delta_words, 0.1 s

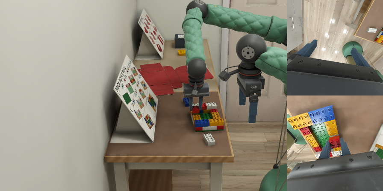R 193 815 1538, -1 99 13, -100 0 -2, 30. L 299 582 1063, 0 100 0, -1 0 100, 110. Camera 894, -3 43 90, 100 6 0

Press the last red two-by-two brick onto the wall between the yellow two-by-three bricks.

R right 2 down 2 away 3 tipaway 0 close 10 L down 1 tipaway 0
